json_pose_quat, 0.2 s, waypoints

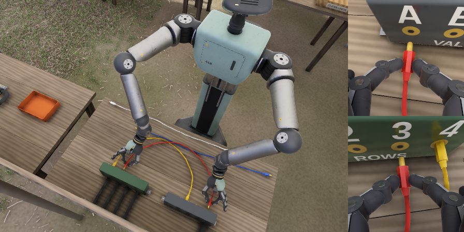R 668 -226 903, 67 -10 -73, 3 -99 17, 9, tips 0 -16 144, 23 77 145, 0 10 146, -23 79 145. L 618 272 902, 67 22 -71, 16 -98 -15, 9, tips 0 17 144, 23 -77 146, 0 -10 146, -23 -77 146. Base. Camera 941 143 2148, -46 -20 -86, -49 87 6
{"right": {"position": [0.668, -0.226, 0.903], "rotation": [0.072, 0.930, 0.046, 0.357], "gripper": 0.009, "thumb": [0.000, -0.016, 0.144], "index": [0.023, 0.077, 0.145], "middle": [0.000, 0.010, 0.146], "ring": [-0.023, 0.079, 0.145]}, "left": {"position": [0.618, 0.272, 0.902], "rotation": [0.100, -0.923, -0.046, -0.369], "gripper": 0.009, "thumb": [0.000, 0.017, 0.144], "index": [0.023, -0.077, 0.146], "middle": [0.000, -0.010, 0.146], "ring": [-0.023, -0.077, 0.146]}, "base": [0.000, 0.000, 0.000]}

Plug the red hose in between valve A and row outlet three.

{"right": {"position": [0.677, -0.225, 0.901], "rotation": [0.073, 0.934, 0.042, 0.348], "gripper": 0.000, "thumb": [0.000, -0.006, 0.140], "middle": [0.000, -0.006, 0.139], "ring": [-0.023, 0.077, 0.145]}, "left": {"position": [0.628, 0.273, 0.900], "rotation": [0.097, -0.929, -0.046, -0.355], "gripper": 0.000, "thumb": [0.000, 0.006, 0.140], "middle": [0.000, 0.006, 0.139]}}
